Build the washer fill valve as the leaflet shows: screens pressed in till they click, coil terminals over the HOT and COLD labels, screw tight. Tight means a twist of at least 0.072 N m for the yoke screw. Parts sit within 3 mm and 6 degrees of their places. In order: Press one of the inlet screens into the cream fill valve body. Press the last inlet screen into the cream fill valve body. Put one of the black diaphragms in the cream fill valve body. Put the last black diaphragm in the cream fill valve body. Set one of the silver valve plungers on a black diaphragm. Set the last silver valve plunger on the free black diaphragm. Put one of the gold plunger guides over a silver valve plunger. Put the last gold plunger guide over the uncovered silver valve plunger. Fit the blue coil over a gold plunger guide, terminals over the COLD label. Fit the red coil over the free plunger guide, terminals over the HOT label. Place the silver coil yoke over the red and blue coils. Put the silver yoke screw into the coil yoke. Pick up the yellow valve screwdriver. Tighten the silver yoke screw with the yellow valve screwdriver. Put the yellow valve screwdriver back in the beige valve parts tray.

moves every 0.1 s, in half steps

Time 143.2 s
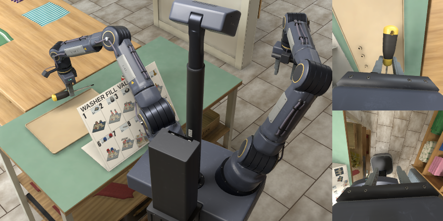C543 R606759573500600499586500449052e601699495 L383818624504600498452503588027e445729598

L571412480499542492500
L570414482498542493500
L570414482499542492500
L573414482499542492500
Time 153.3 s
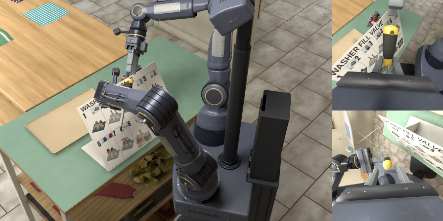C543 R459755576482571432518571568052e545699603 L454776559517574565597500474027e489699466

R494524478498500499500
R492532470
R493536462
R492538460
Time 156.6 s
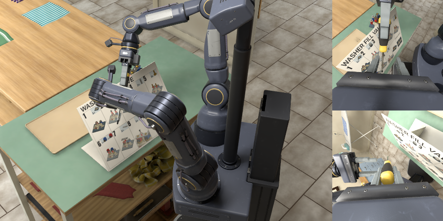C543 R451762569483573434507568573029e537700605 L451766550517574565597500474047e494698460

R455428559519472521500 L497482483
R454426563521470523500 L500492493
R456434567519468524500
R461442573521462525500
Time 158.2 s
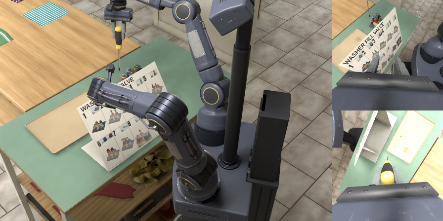C543 R442759643494597478401498516029e514713619 L451764549517574565597500474047e495698459

R527556589522448507500
R529554588521448505500
R530554591520444503500
R528554590522444501500
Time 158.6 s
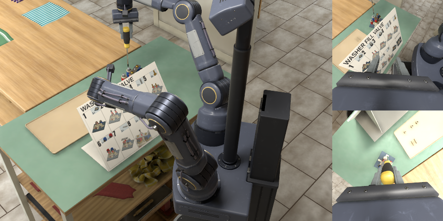C543 R448771663498600491403496476029e515717624 L451764549517574565597500474047e495698459

R524554579518452499500
R520556561513462499500
R514548535508476499500
R508534513
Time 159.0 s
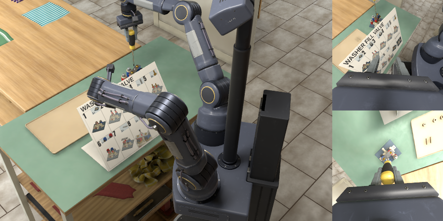C543 R452783674500600499412500453029e515721628 L451764549517574565597500474047e495698459

R503518500502498501500
R502508497
hold
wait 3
R501496496
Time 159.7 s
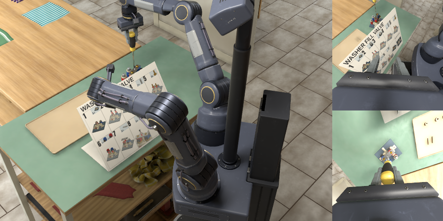C543 R452785674500600500412499453029e516721629 L451764549517574565597500474047e495698459

R501494496
hold
R500496497
hold
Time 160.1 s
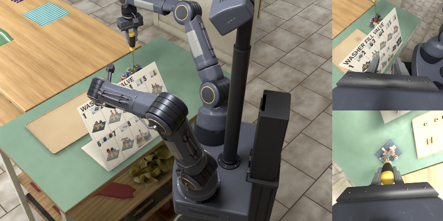C543 R452784674500600500412499453029e515721629 L451764549517574565597500474047e495698459

hold
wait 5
R503502500501500498500
R503508500
R501512498
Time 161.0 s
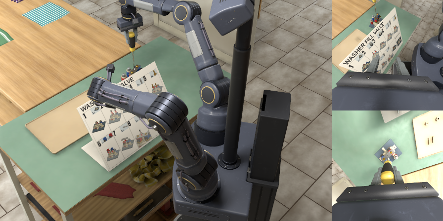C543 R451785674500600500412500453029e515721629 L451764549517574565597500474047e495698459

R501514498502504501500
R504508498502530501500
R501506498500562500500
R501506498500592500500
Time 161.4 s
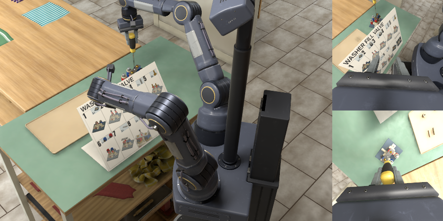C543 R452786675500600500403501474029e515721628 L451764549517574565597500474047e495698459

R501506498500610500500
R502506497500620500500
R502506497500620500500
R502506497500620500500
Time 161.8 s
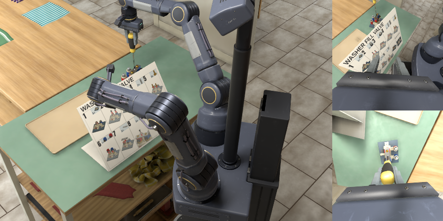C543 R452786674501600500416501555029e513720626 L451764549517574565597500474047e495698459

R502506497500622500500
R501504496500620500500
R501504496500622500500
R501504496500618500500
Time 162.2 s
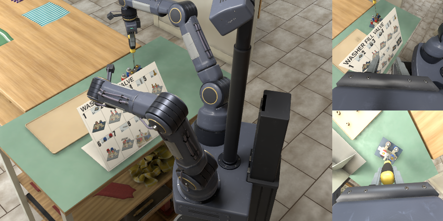C543 R452787674501600500491501600029e510719623 L451764549517574565597500474047e495698459

R501504496500622500500
R500504497500620500500
R500504497500618500500
R500504497500618500500
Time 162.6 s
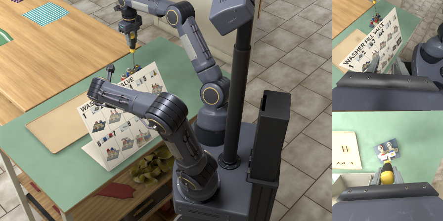C543 R452787674500600499573500569029e508718621 L451764549517574565597500474047e495698459

R500504497502620501500
R500504497502618501500
R501504498500620503500
R500504500499620502500
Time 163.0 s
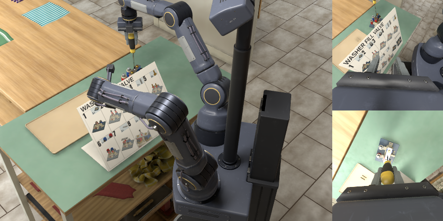C543 R452787674500600500599500487029e505717618 L451764549517574565597500474047e495698459

R498504499500620500500
R498504499500622500500
R500504497502620501500
R501504498502620501500
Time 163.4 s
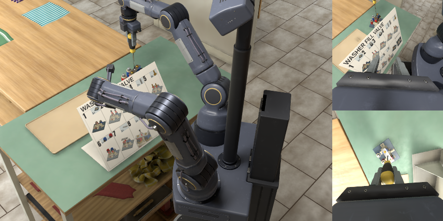C543 R451787674500600500551500414029e502717615 L451764549517574565597500474047e495698459

R500504500502616501500
R500504500500602500500
R500502500500582500500
R501494498502546501500
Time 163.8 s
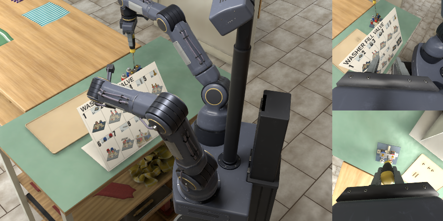C543 R451787674500600500480500402029e498718612 L451764549517574565597500474047e495698459

R501484498502510501500
R502482497499460502500
R502490497500416500500
R502498497500392500500
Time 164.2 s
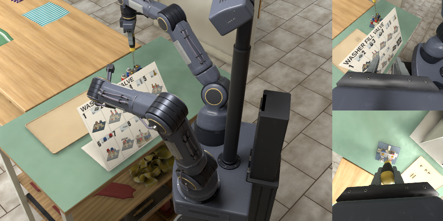C543 R451785674500600501504501400029e500717613 L451764549517574565597500474047e495698459

R502498497500382500500
R502498497499382502500
R502498497499384502500
R502498497500380500500
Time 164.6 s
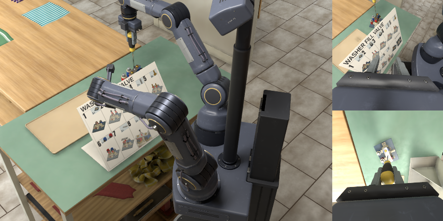C543 R451785674499600500580501440029e504717616 L451764549517574565597500474047e495698459

R502496497500380500500
R504496498500380500500
R504498498500382500500
R504498498500380500500
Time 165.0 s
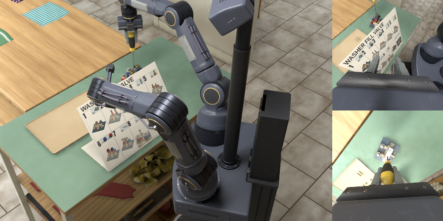C543 R451785674500600499597501525029e507717619 L451764549517574565597500474047e495698459

R504498498500382500500
R503498500500380500500
R501498498500380500500
R501498498500382500500
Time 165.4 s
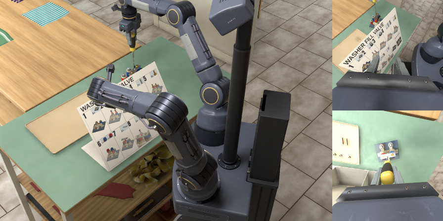C543 R452785674500600499541501591029e509718622 L451764549517574565597500474047e495698459

R504498498500382500500
R503498500500380500500
R501496498500380500500
R501496498500380500500
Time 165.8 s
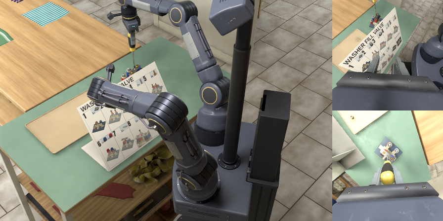C543 R452785674501600500455501589029e511719624 L451764549517574565597500474047e495698459

R501498498500382500500
R501498498499388502500
R501500498500398500500
R501508498500438500500
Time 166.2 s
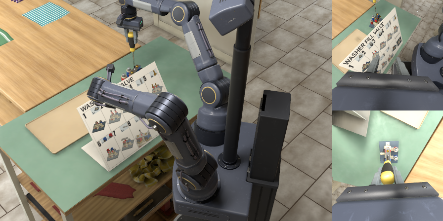C543 R452785675501600500404501527029e513720627 L451764549517574565597500474047e495698459

R501516498500484500500
R502512497502540501500
R502504497500584500500
R502504497500608500500
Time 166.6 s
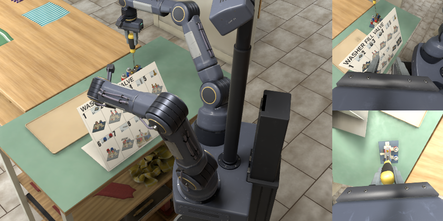C543 R452787674501600500412501547029e513720626 L451764549517574565597500474047e495698459

R502504497500618500500
R501504496500620500500
R501504496500620500500
R501504496500624500500
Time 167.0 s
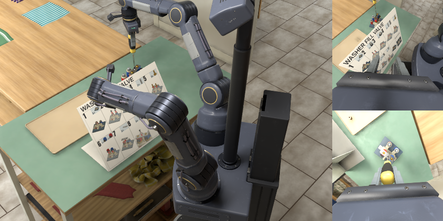C543 R452787674501600500479500598029e511719624 L451764549517574565597500474047e495698459

R501504496500624500500
R500504497499624502500
R500504497499620502500
R500504497500620500500
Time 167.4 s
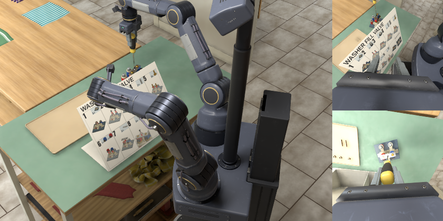C543 R452787674500600499563501577029e508718621 L451764549517574565597500474047e495698459

R498504496500622500500
R500504497502622501500
R500504497502624501500
R498504499502624501500
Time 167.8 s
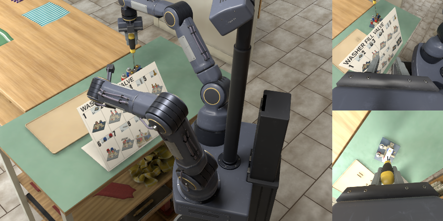C543 R452787674500600500600500499029e505717618 L451764549517574565597500474047e495698459

R498504499500622500500
R500504500500622503500
R501504498502622501500
R500504500502622501500
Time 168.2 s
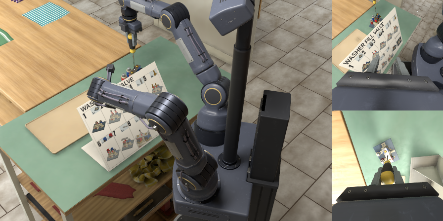C543 R451787674499600500562500421029e502717615 L451764549517574565597500474047e495698459

R500504500500622500500
R500504500500616500500
R501504498502604501500
R501504498502562501500
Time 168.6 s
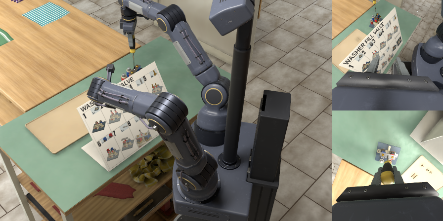C543 R451787674500600501483500401029e499718612 L451764549517574565597500474047e495698459

R501504498500524500500
hold
hold
R501494498
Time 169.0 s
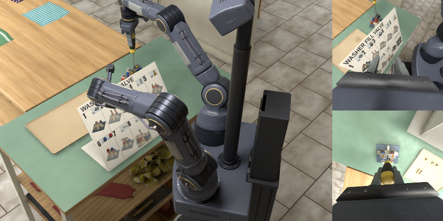C543 R451787674500600501473501404029e498718612 L451764549517574565597500474047e495698459

R501484498500494500500
R501484498500458500500
R502490497502416501500
R502496497500392500500
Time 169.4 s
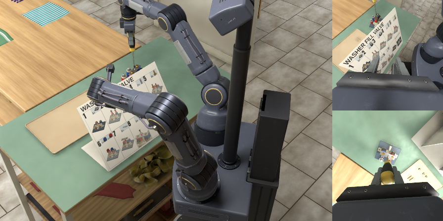C543 R451785674500600501515501401029e500717613 L451764549517574565597500474047e495698459

R502498497499384502500
R502498497499380502500
R502496497500382500500
R502498497500380500500
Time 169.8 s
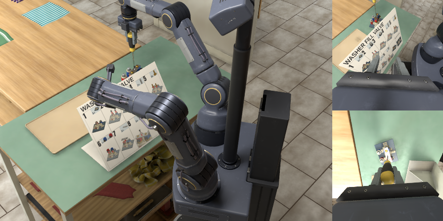C543 R451785674499600500586501449029e504717616 L451764549517574565597500474047e495698459

R502498497500380500500
R504498498500382500500
R504496498500382500500
R504496498500380500500
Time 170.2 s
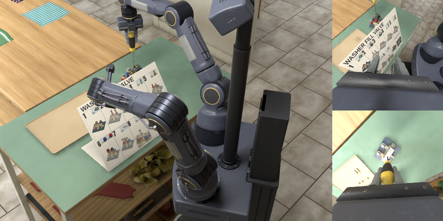C543 R452785674499600499594501535029e507717619 L451764549517574565597500474047e495698459

R504498498500380500500
R502498497500380500500
R501498498500378500500
R503498500500380500500
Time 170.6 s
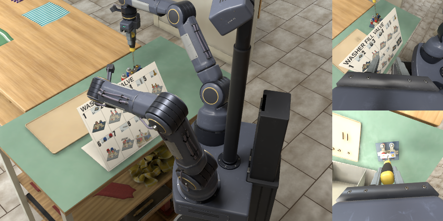C543 R452785674500600499542501591029e509718622 L451764549517574565597500474047e495698459

R503498500500380500500
R503498500500380500500
R501498498500382500500
R501498498500380500500
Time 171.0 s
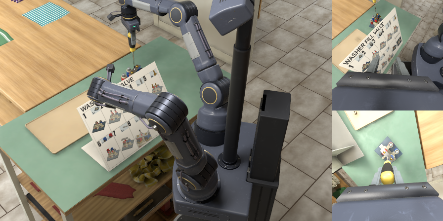C543 R452785674501600500446501584029e511719624 L451764549517574565597500474047e495698459

R501496498500380500500
R501496498500384500500
R501500498500400500500
R501508498499438502500
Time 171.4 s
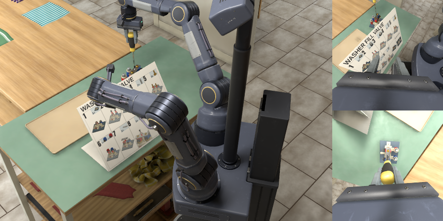C543 R452785675501600500402501521029e513720626 L451764549517574565597500474047e495698459

R501516498499484502500
R502512497502540501500
R502504497500584500500
R502504497500608500500
